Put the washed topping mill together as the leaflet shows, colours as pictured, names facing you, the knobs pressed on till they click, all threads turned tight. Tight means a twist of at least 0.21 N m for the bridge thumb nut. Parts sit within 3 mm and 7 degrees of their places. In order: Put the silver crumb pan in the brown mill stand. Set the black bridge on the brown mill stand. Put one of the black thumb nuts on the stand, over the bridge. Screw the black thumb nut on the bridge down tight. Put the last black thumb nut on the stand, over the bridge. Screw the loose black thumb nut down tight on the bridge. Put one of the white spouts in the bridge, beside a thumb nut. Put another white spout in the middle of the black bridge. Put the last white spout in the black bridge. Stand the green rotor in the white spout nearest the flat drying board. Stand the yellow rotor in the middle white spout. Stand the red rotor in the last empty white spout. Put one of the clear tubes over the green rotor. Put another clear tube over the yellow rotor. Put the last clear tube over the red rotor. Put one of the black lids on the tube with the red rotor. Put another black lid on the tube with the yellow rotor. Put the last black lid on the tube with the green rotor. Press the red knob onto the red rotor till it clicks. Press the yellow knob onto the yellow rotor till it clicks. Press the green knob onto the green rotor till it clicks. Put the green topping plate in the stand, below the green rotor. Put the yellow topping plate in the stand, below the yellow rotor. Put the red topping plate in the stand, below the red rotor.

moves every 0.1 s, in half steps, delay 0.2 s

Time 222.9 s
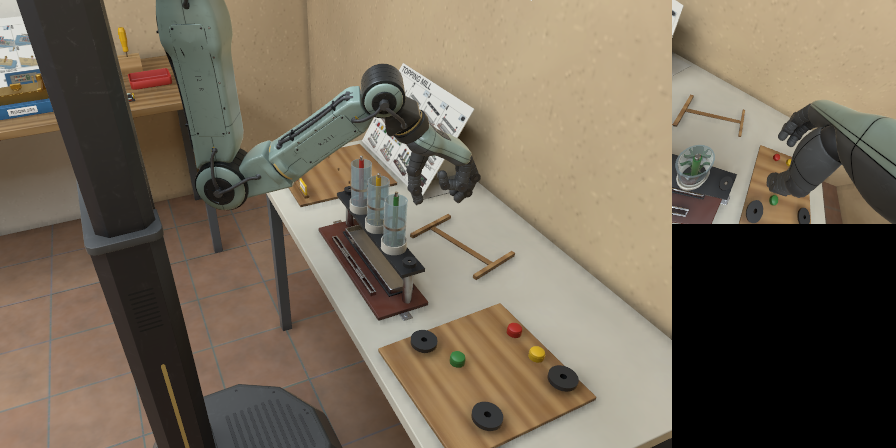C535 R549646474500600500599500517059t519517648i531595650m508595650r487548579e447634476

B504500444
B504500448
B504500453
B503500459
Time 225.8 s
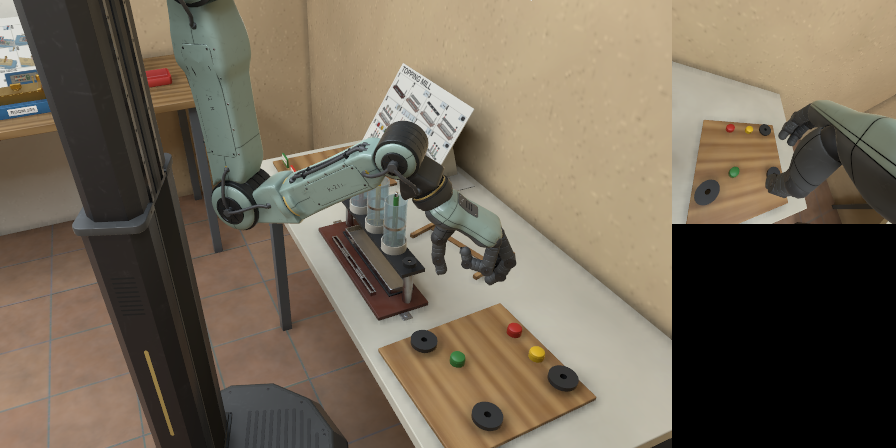C535 R557658433499600500598501480064t520515648i531597650m508597650r487548579e456640467

R585552488498508498500
R586552486498508498500
R583552488498506498500
R581556487498506498500
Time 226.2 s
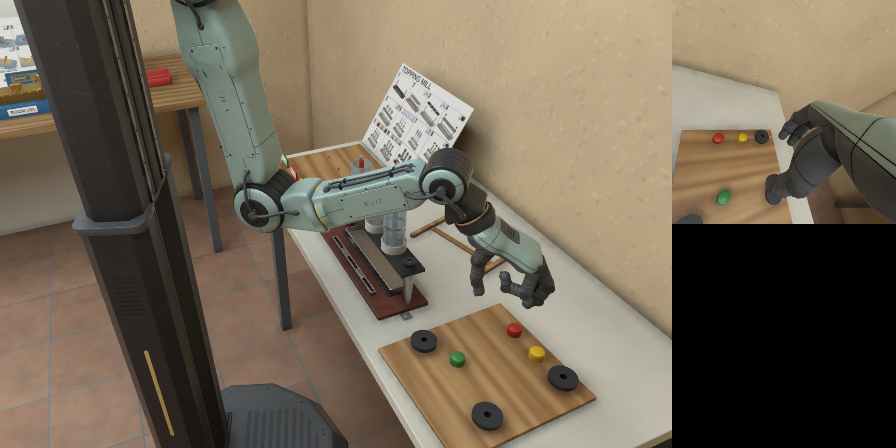C535 R575669430499600500597501474064t520515648i531597650m508597650r487548579e467639463

R579558487499508496500
R575562488501508496500
R571568490500506498500
R564574491498506498500
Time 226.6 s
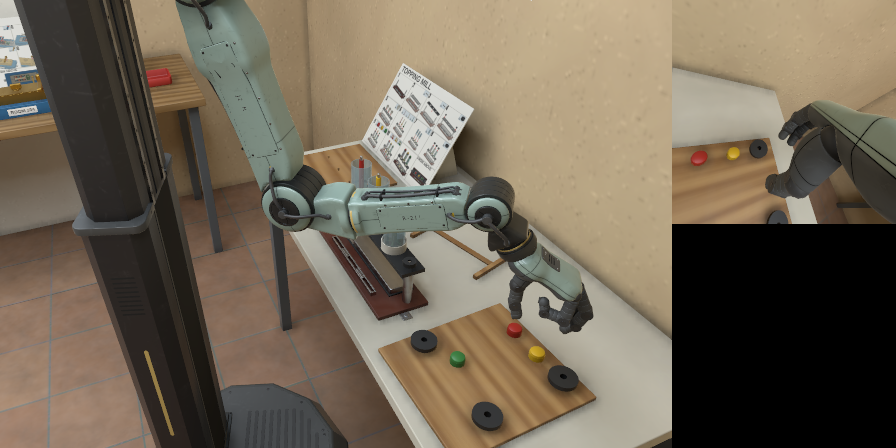C535 R592682427499600500595501469064t520515648i531597650m508597650r487548579e480636460

R552576491
R540578493498504498500
R525572496
R510562500
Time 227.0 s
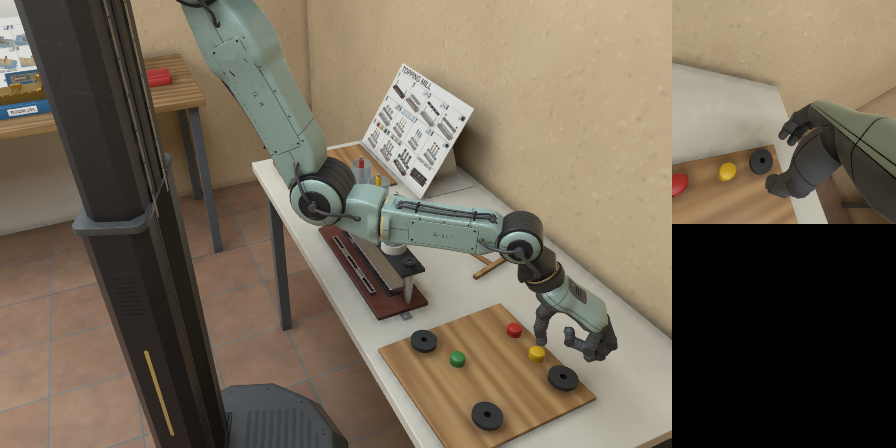C535 R604697425499600500594502466064t520515648i531597650m508597650r487548579e493631457

R502546500
R500532500
R500516500
hold
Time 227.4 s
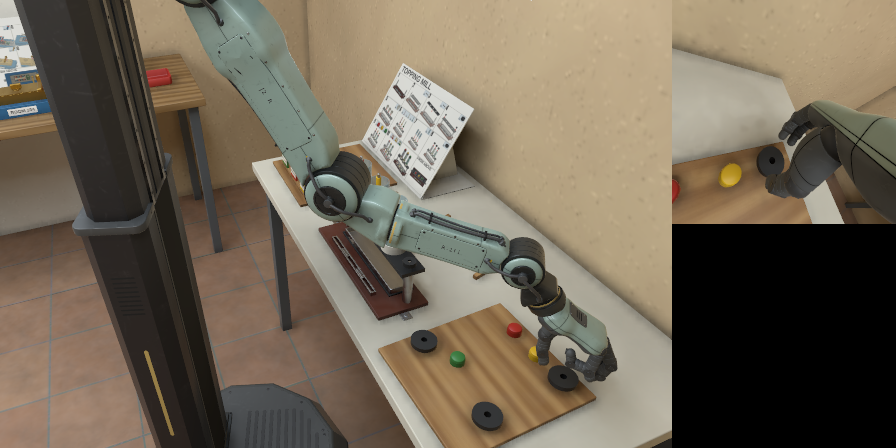C535 R608710425499600500594501465064t520515648i531597650m508597650r487548579e500627455

hold
hold
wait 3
R500516500
R500530500500502498500t500503500i500498500m500498500
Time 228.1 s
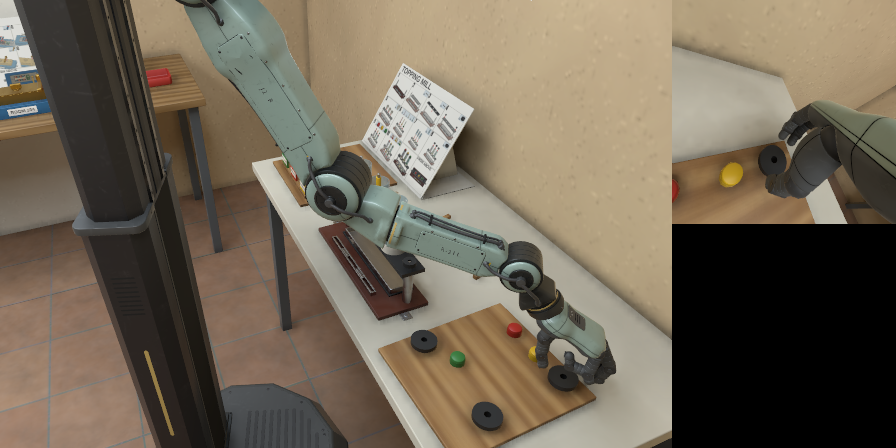C535 R608712425500600500594500465064t520515648i531597650m508597650r487548579e500627455

R500532500t500506500i500495500m500495500
R500524500500500500500
R500514500t500505500i500495500m500495500
Rt500504500i500495500m500495500
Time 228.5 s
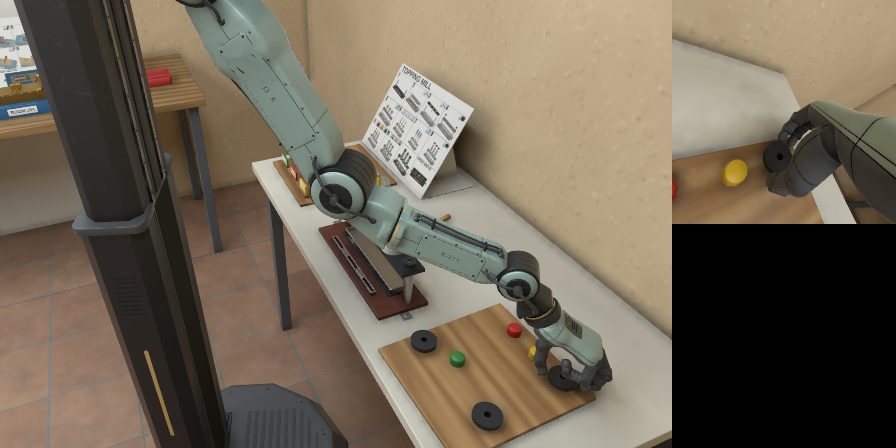C535 R608718425500600500593500464058t520518648i531594650m508594650r487548579e502626454

Ri500495500m500495500
Rt500498500i499500500m500499500
Rt500506499i499499500m500498499r500500499
Rt501514498i499496499m500495498r500500497
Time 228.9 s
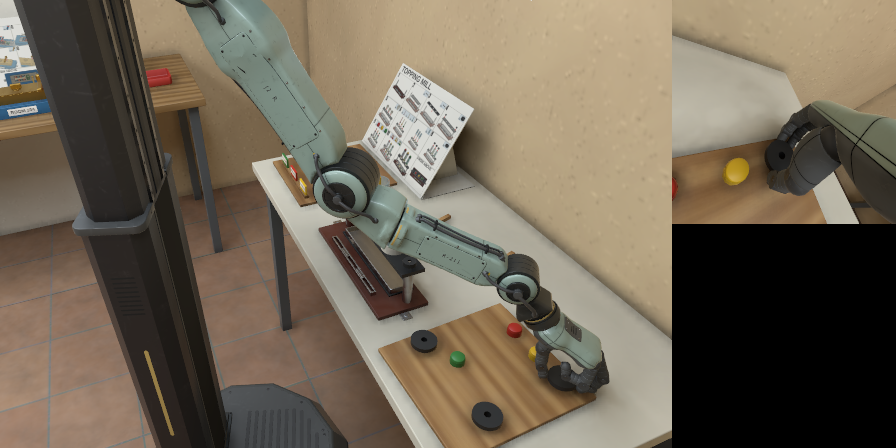C535 R608719425500600500594500465051t520520649i531590650m508590650r487548579e504625454

R500496500t501519497i499492499m500493498r500500496
R500478500m499492498
R498456502t501517497i499490499m499491498r500500497
R495438507500498500500r500500497
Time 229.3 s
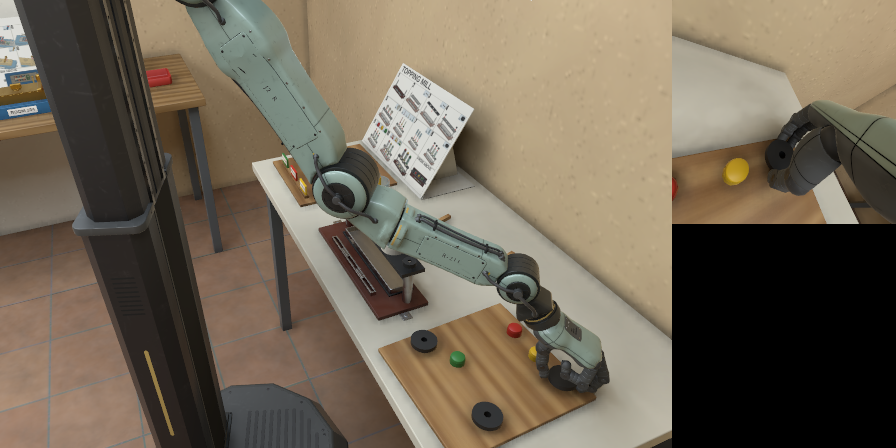C535 R608718425500600500594500465049t520523648i531590650m508590650r487548576e503625454

R490428512500494500500m500491498r500500497
R482422521500490500500r500501497
R474422532500488500500r500501497
R466426545502484502500
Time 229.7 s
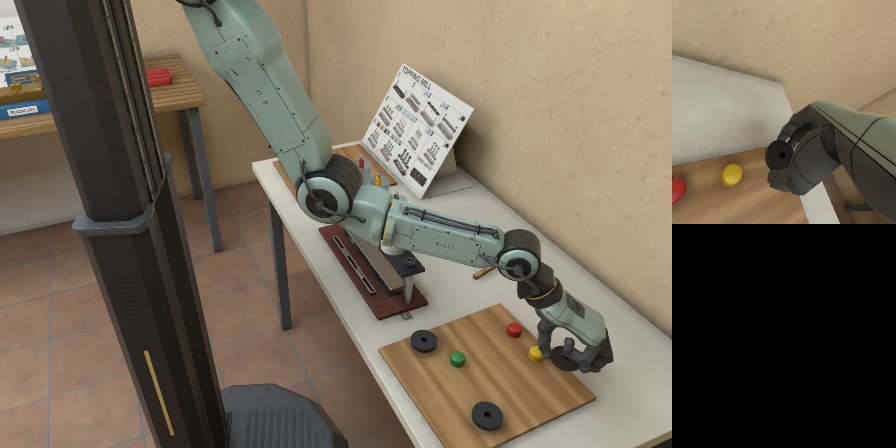C535 R606704427501600500594499467048t520522648i530589650m508589650r487548573e496629456

R456428555502480502500r500501497
R449434562500478502500
R446442568500476502500
R443448574502472502500r500502499
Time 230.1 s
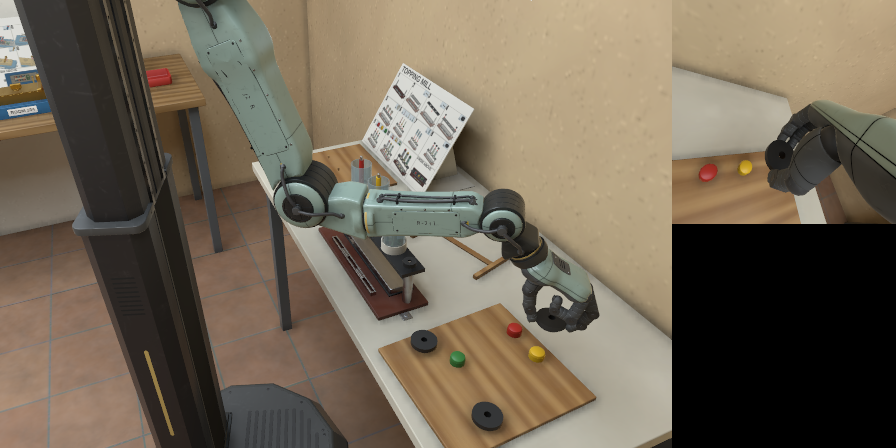C535 R598687437501600500598499479048t520522648i530589650m508589650r487550569e485634460

R440454577502472502500
R440458577502472502500
R438462579502470502500
R438466579502470502500
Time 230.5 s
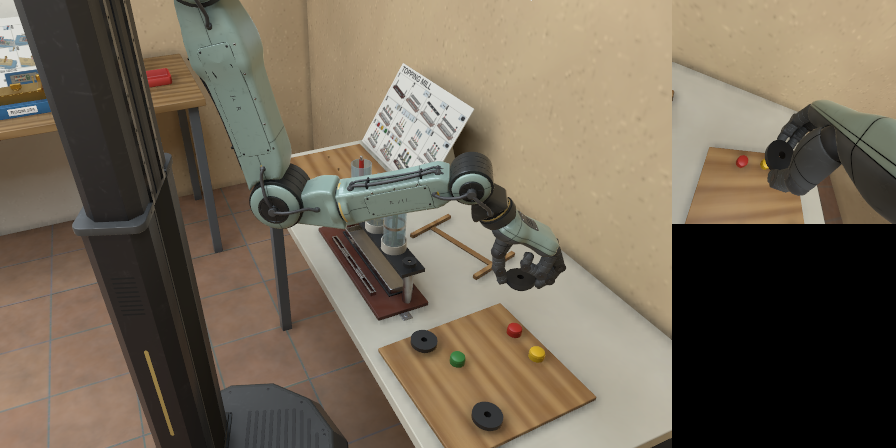C535 R585676453501600499600499499048t520522648i531589650m508589650r487552568e474638465

R438468579502470502500
R438466581502470502500
R436466580502472502500
R436468580504470503500
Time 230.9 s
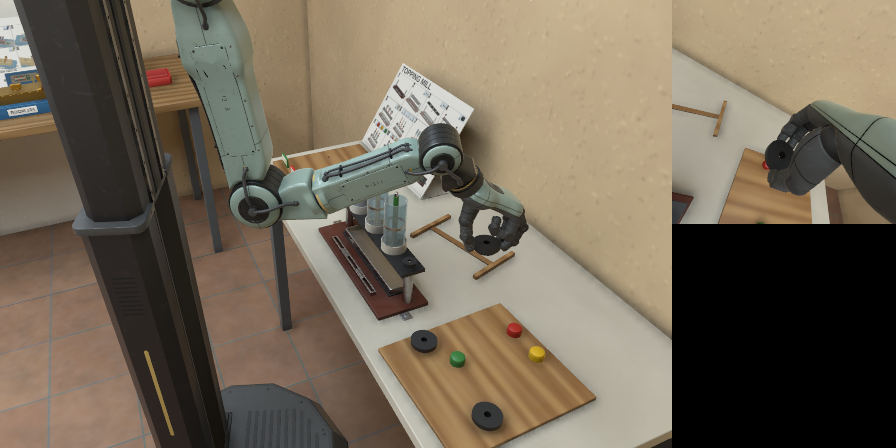C535 R572668470501600499598499521048t520522648i531589650m508589650r487552568e463640468

R438468579502470502500
R438466579502470502500
R438466581502470502500
R438466581502470502500
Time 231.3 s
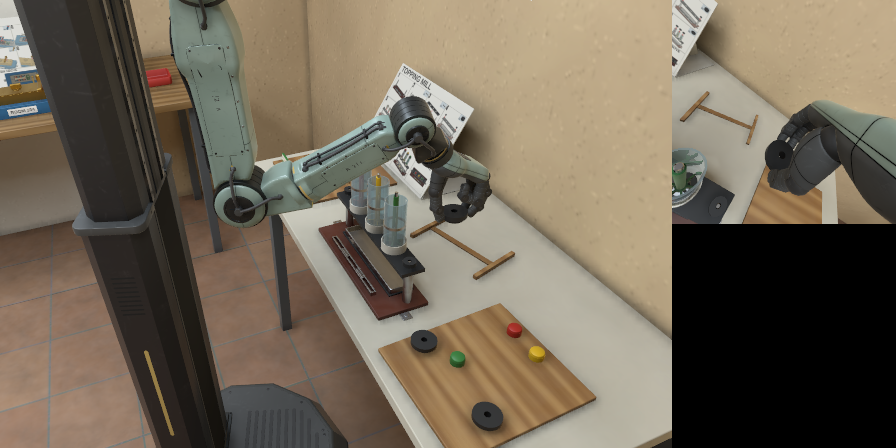C535 R558661488501600499591499542048t520522648i531589650m508589650r487552568e455640469

R438468581502470502500
R438468581502472502500
R438466581502472502500t500517497
R438466581502470502500
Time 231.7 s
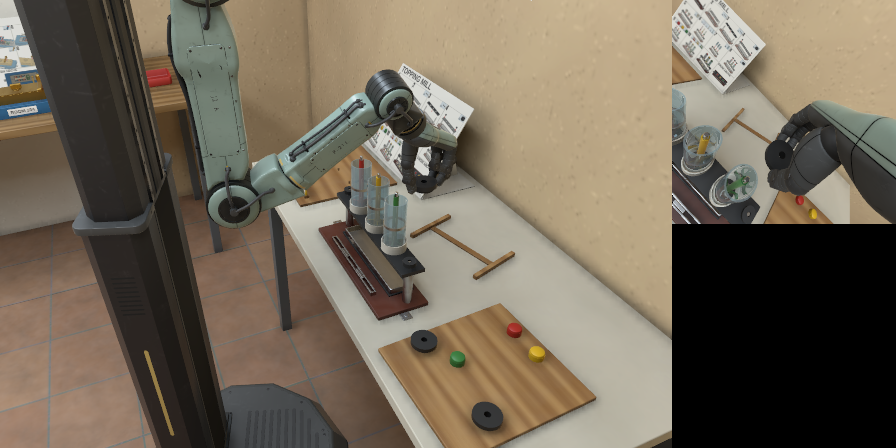C535 R544653505501600499579500561048t520522648i531589650m508589650r487552568e450640469

R438466581502470502500
R438468581502470502500
R438470581502470502500
R438480581502470502500
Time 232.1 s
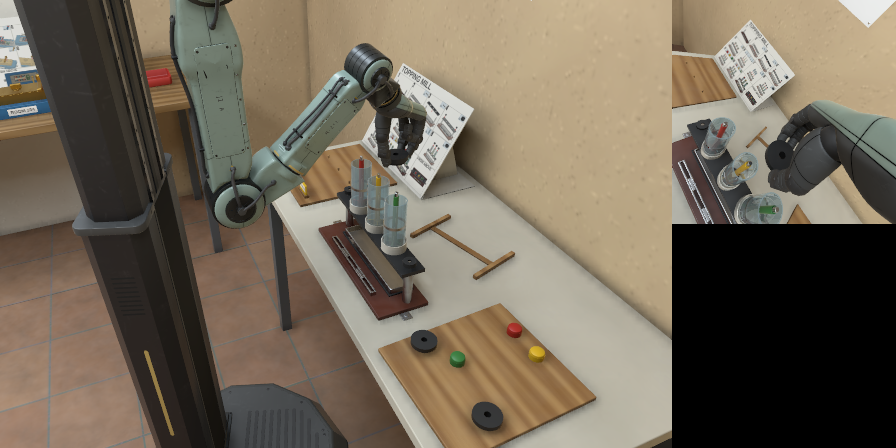C535 R530645523501600499564500576048t519522648i531589650m508589650r487552568e451640469

R438494581502470502500
R448518568502476502500
R466544543504484503500
R485554520504492503500
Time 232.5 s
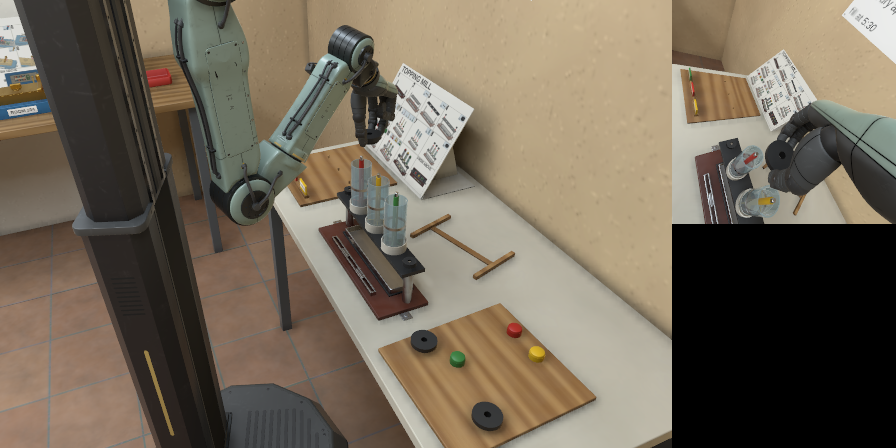C535 R517643540501600499546501589048t519522648i531589650m508589650r487552568e454640471

R495546505
R500530500
R500514500
hold
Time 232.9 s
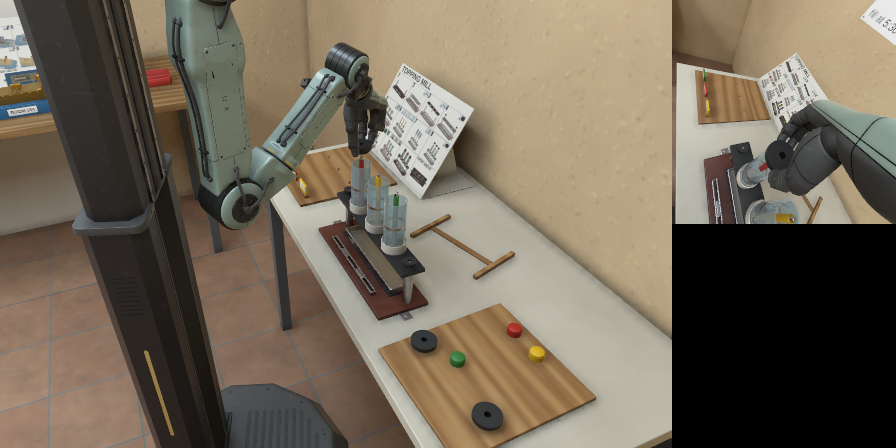C535 R513652544500600500542500591048t519522648i531589650m508589650r487552568e450640468

hold
hold
hold
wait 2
R502502500502500502500
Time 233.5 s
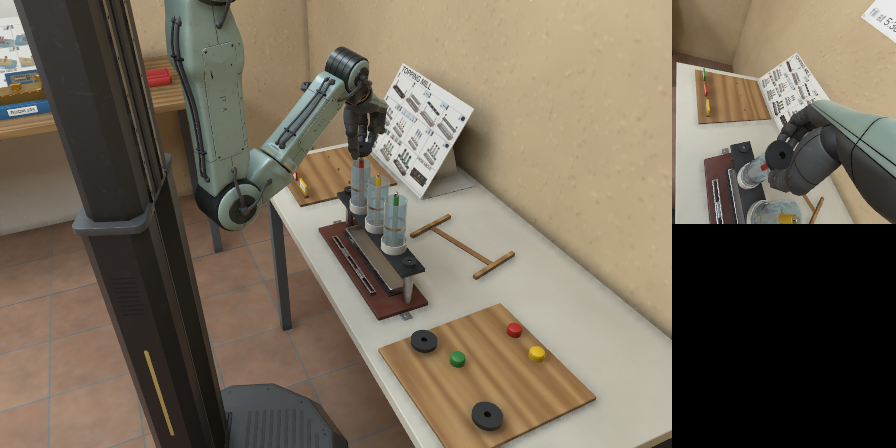C535 R513653544500600500542500591048t519522648i531589650m508589650r487552568e449640467

R507504497505500507500
R509506495505500509500
R505508497
R500508500
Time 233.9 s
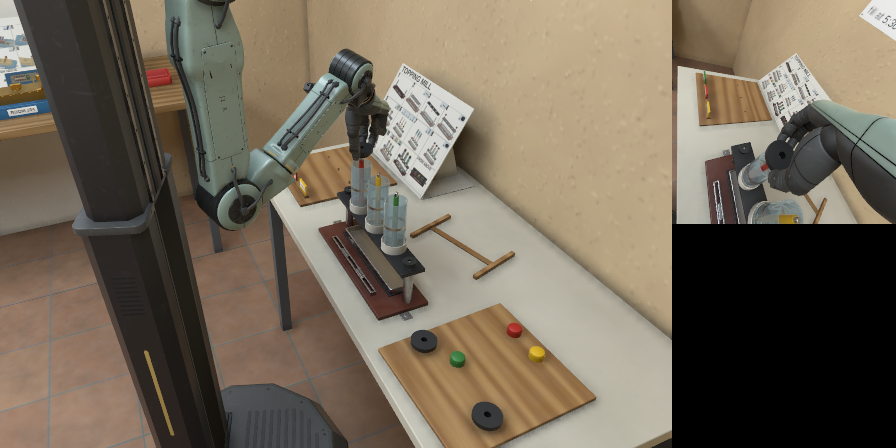C535 R514654544498600502542499591048t519522648i531589650m508589650r487552568e449640467

R498508500t502517497
R498508500
R500508500
R502508500
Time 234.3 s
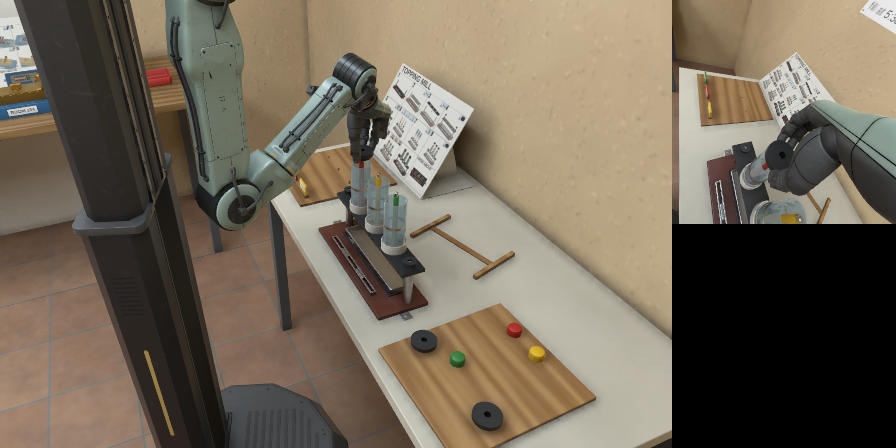C535 R514656543495600503542500591048t519522648i531589650m508589650r487552568e449640467

R502506500
R500504500
R498504500
R498506500
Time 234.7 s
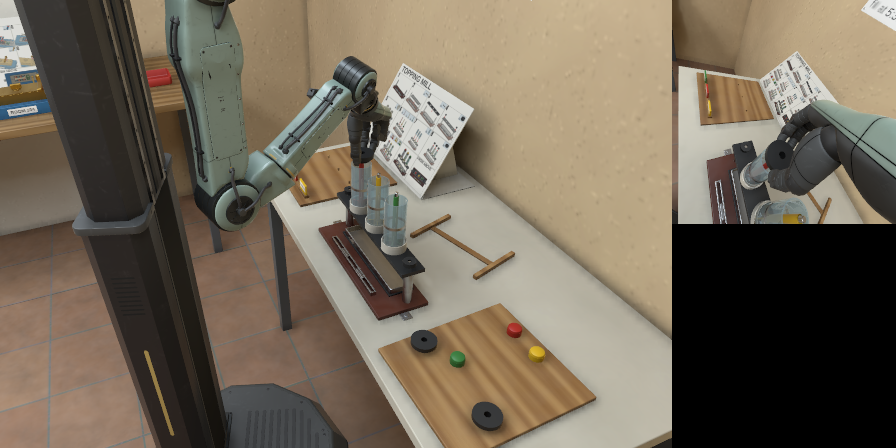C535 R515657543495600503542499591048t519522648i531589650m508589650r487552568e448640466

R500506500
R502506500498500502500
R500508502493500505500
R499508504491500507500
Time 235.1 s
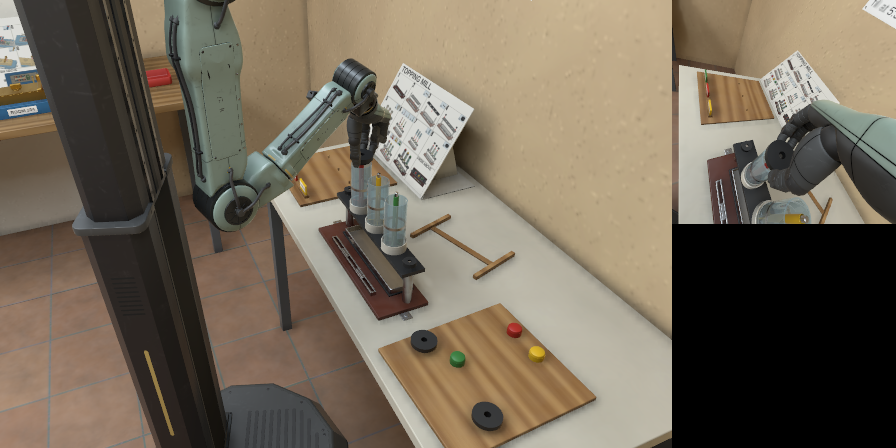C535 R514658543495600503542500591048t519522648i531589650m508589650r487552568e447640466

R500508502495500503500
R502506500
R502504500
R502502500502500498500
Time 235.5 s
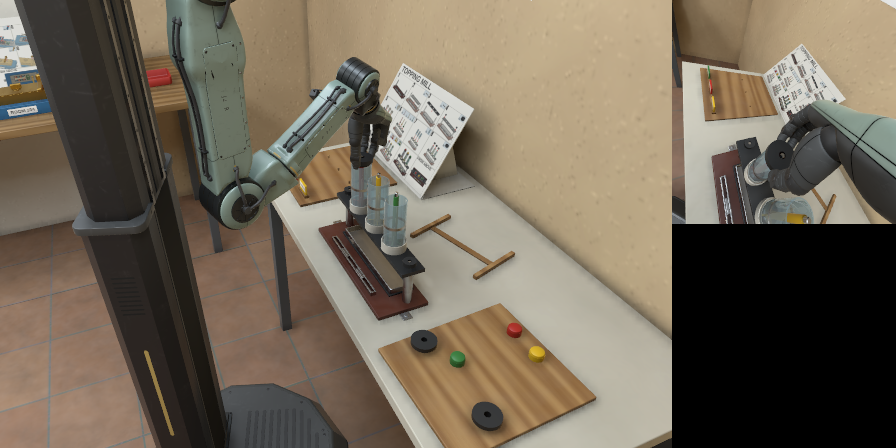C535 R514660544492600498542505591048t519522648i531589650m508589650r487552568e450640468

R500502500503500494500
R498504498503500492500
R494506497503500492500
R496506497
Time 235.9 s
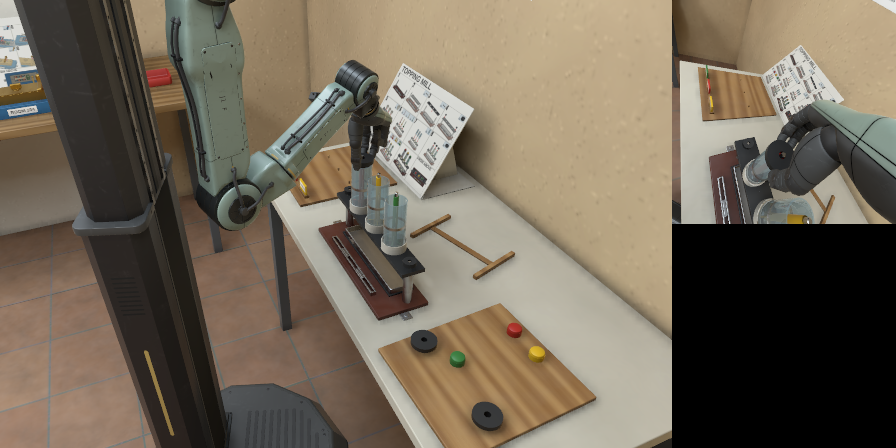C535 R515661544495600500542503591048t519522648i531589650m508589650r487552568e449640467

R498506500502500498500
R500506500
hold
hold
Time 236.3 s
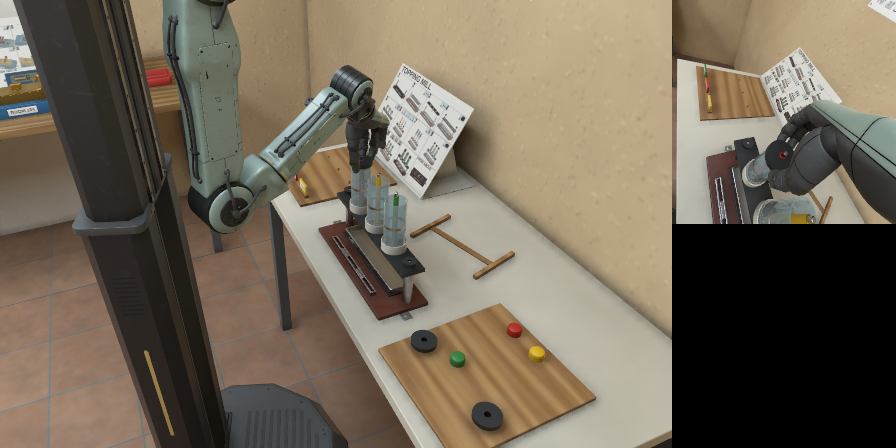C535 R514662543497600502542500591048t519522648i531589650m508589650r487552568e446640464

Rt501513498i499493499m501494499
Rt500504500i500498500m500498500
Rt500499500i500501500m499500500
Rm499501500
Rt500499500i500501500
Ri500501500m500501500
Rt500497500i500503500m501503500
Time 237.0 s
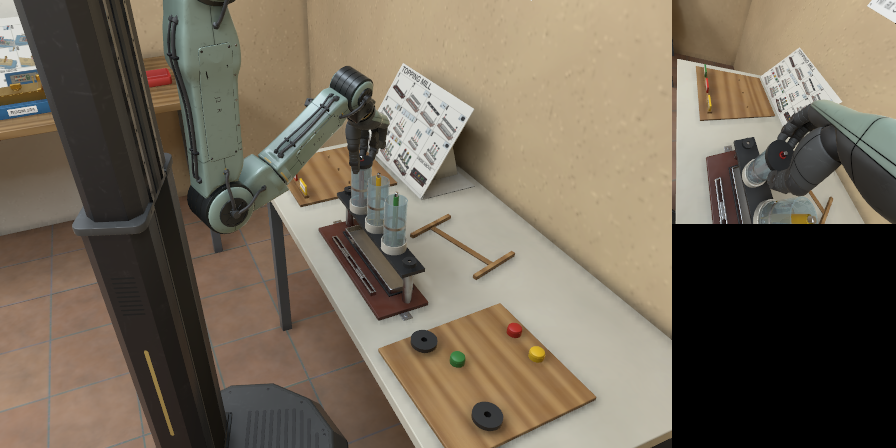C535 R514663543497600502542500591051t519520648i531591650m507590650r487552568e445640464

Rt500496500i500504500m501504500
Rt500497500r500500501
Rt500499500r500498505
Rr500497508
Rr500497508
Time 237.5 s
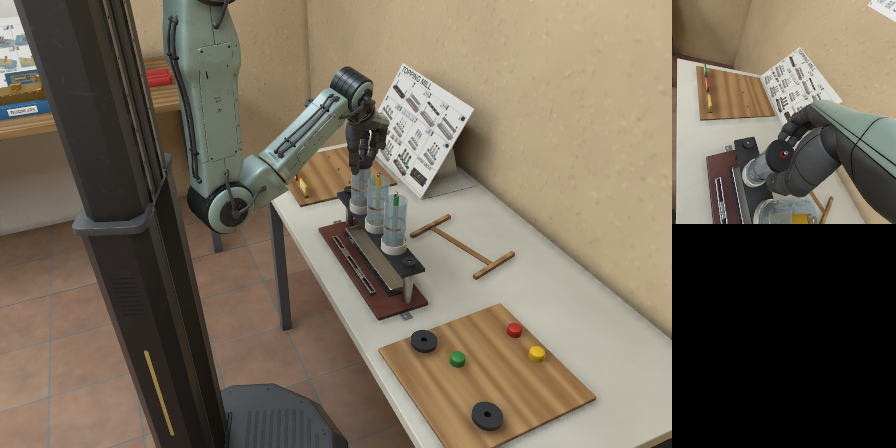C535 R514663543497600502542500591058t519517649i531594650m508594650r487552568e445640464

Rr500499506
Rr500499504
hold
R500496500t500499500i500502500m500502500
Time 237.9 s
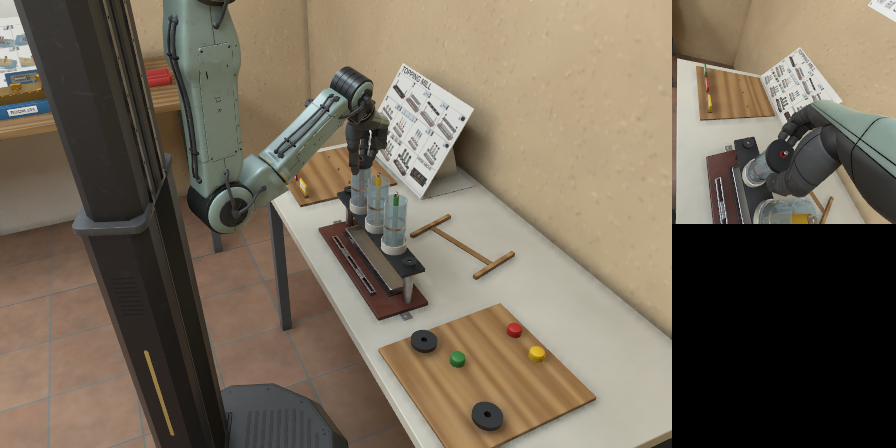C535 R514663543497600502542500591059t519517648i531595650m508595650r487549577e445640464

R500478500t500498500i500503500m500503500r500500501
R503458496
R511442486500506500500
R521434469500512502500
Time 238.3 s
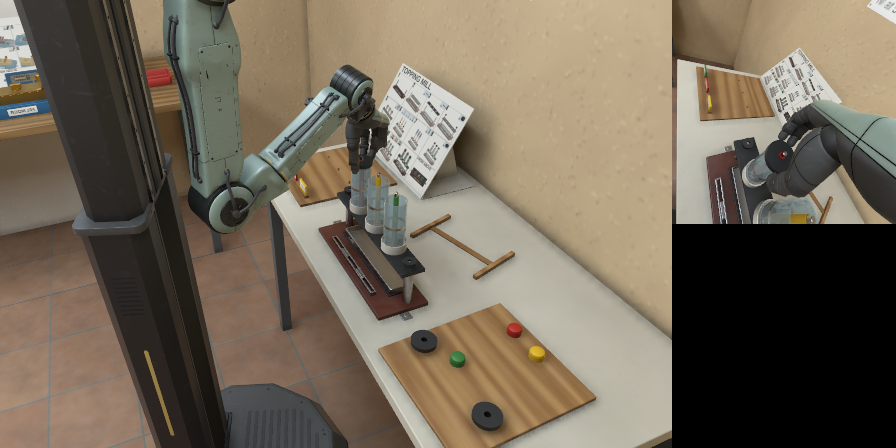C535 R514662543497600502542500591060t519517648i531596650m508596650r487548579e446640465

R536448445498520502500
R547470423498528500500
R551492411498534500500
R550506407498534500500
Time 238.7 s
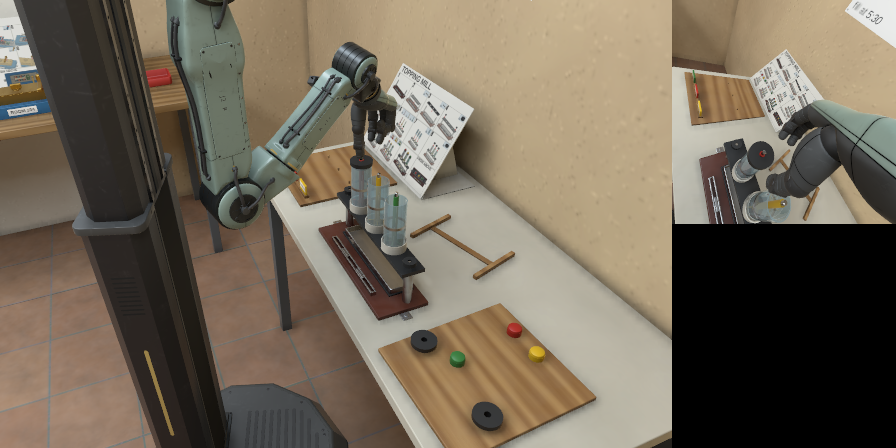C535 R518649538498600502548499588064t519515648i531598650m508598650r487548580e450640468

R548518407498534500500
R546524408498536500500
R544528408496536499500
R542528406496534499500
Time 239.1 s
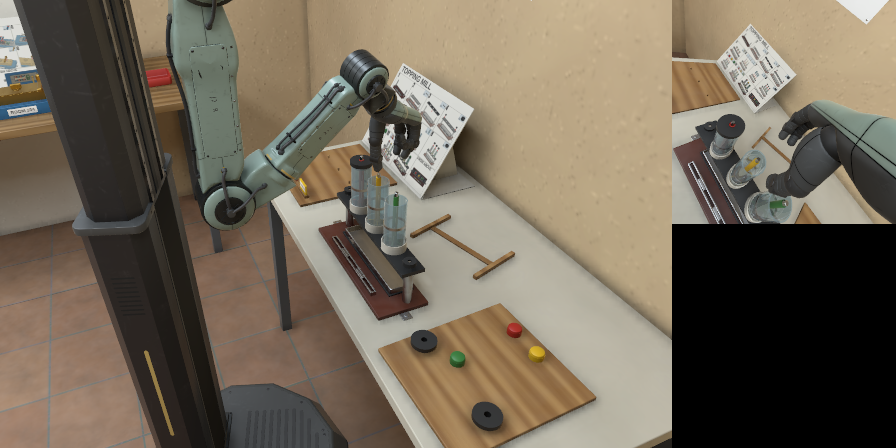C535 R530648517498600503570499572064t519515648i531598650m508598650r487548580e446640467

R540526405496534499500
R540528405496536497500
R538528405496534497500
R537528403498534500500
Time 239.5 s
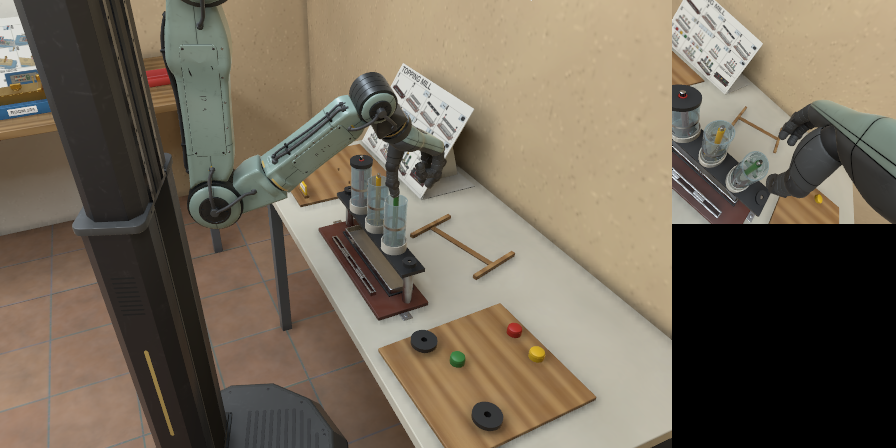C535 R538653499498600503584500554064t519515648i531598650m508598650r487548580e442640469

R537528403498534500500
R537528403496532499500
R535526402496530499500
R533526402496530499500
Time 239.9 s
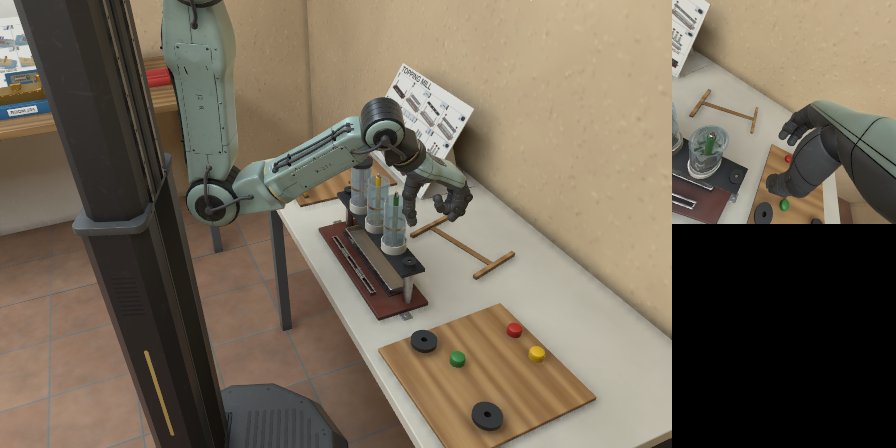C535 R546659478499600503595500530064t519515648i531598650m508598650r487548580e443640471

R532528404496530499500
R530528404496528499500
R529530401498526500500
R527534401498526500500
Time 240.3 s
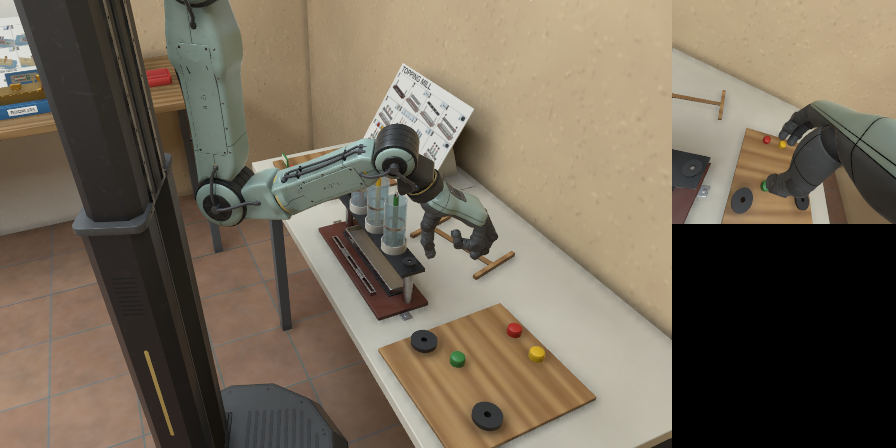C535 R555665455500600502600500505064t519515648i531598650m508598650r487548580e449640470

R524540405496524499500
R524544407496522499500
R521552410498522500500
R519558414498520500500
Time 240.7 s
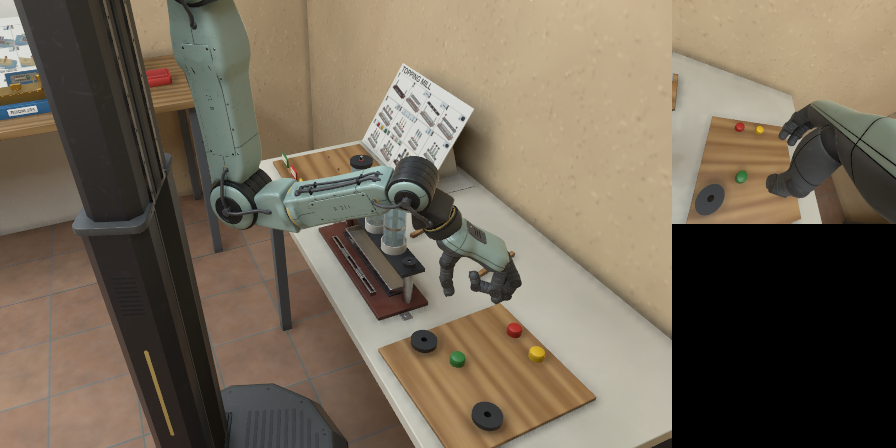C535 R561672433500600502599500487064t519515648i531598650m508598650r487548580e456640467

R514568419496518499500
R510576427496516499500
R508584442496512499500
R505590456498510500500
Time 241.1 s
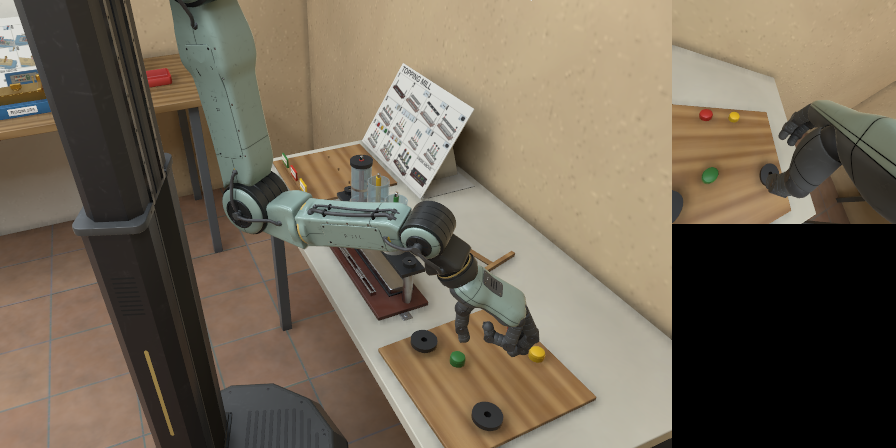C535 R565685414500600501596501472064t519515648i531598650m508598650r487548580e463639463

R502584474
R500574488498504498500
R501556496
R498538500
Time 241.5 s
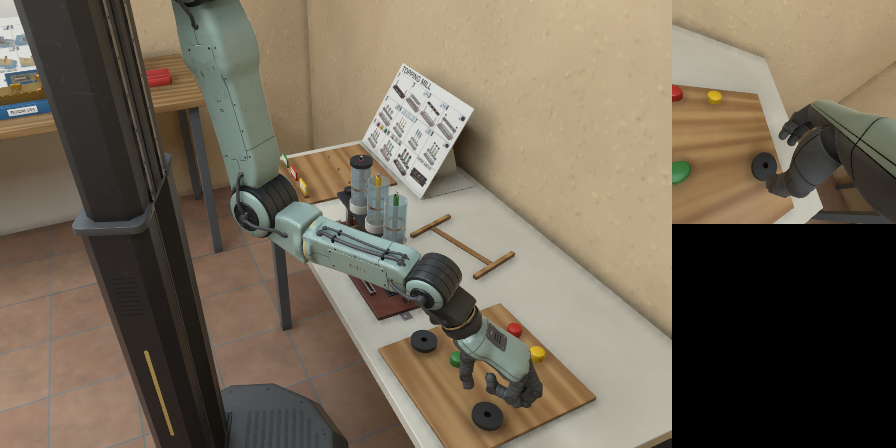C535 R566703404499600501594501466064t519515648i531598650m508598650r487548580e467639459

R498520502
hold
R500502500
hold
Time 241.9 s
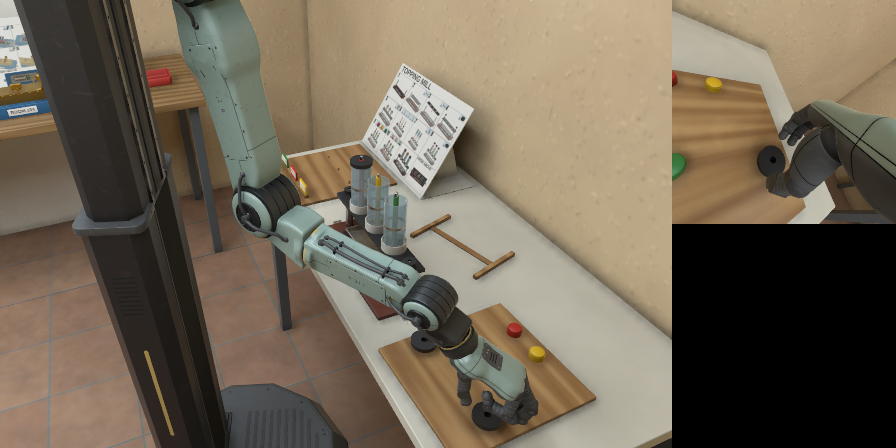C535 R566712404500600501593500464064t519515648i531598650m508598650r487548580e467638459

hold
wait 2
R500516502
R500530502t500503500i500498500m500498500
R502532502t500506500i500495500m500495500
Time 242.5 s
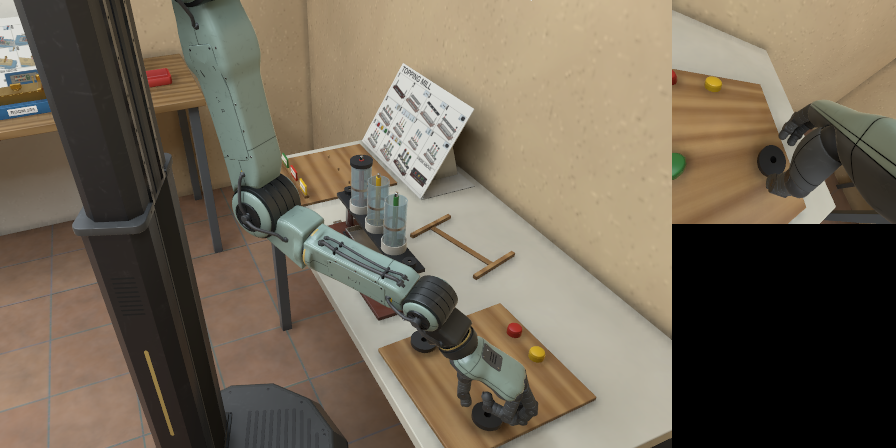C535 R566712404500600500593500464064t519515648i531598650m508598650r487548580e467638459

R502526502m500495500
R500514500t500504500i500495500m500495500
Rt500504500i500494500m500495500
R500498500498500500500m500495500
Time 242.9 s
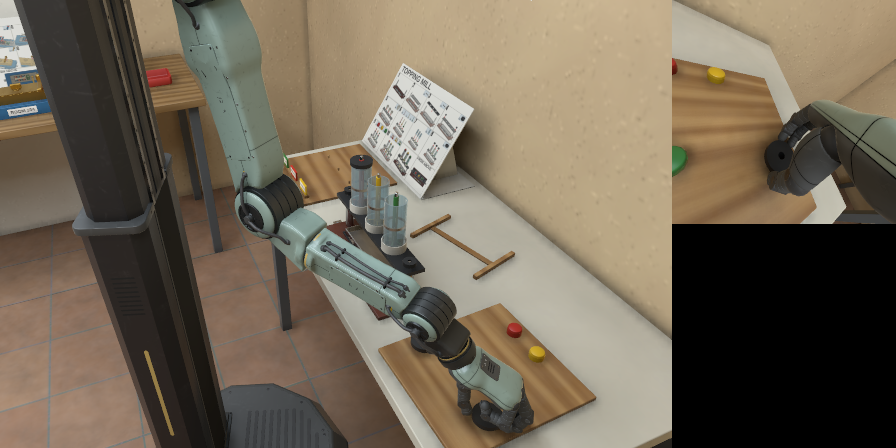C535 R566719404500600501594500465054t519520649i531593650m508593650r487548580e469638458

Rt500499500i500499500m500495500
Rt501500500i500498500m500499500
Rt501508499i499495499m500497499r500500499
Rt501516498i499492499m500495498r500500496
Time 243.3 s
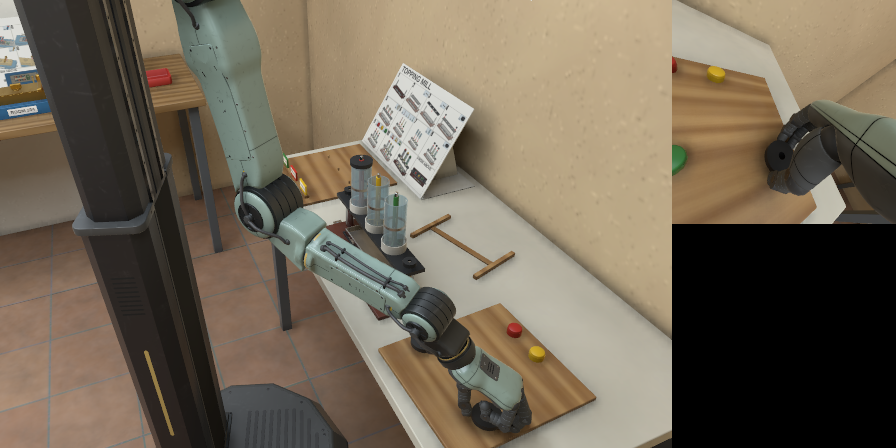C535 R566719404500600500594500465051t519520649i531590650m508588650r487548580e468638458

Rt501520496i499491498m500493497
Rt501519497i499491498m500493498r500500496
Rt501519497i499489498m500492498r500500497
Rr500500497
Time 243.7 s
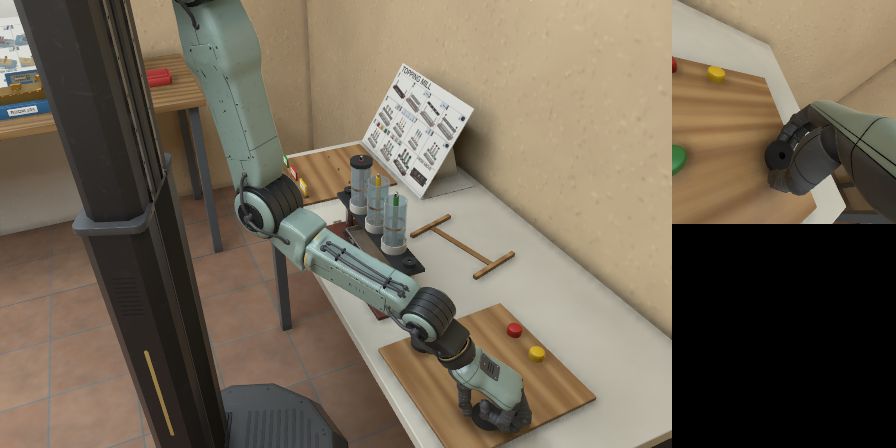C535 R566719404500600500594500465048t519522648i531589650m508588649r487548576e468638458

Rr500500497
Rr500501497
hold
Rr500501497
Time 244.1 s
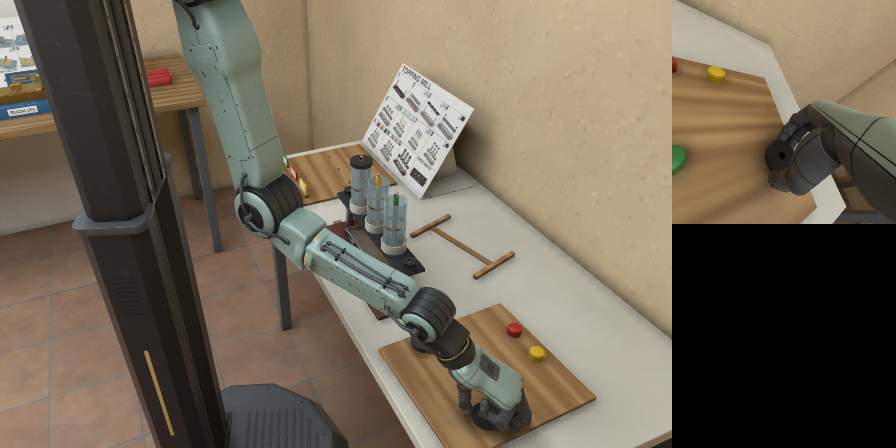C535 R566719404500600500594500465048t519522648i531589650m508588650r487548572e468638458

R500498500
R500480500
R498456502500498500500t502519497r500501498
R496434510500496500500
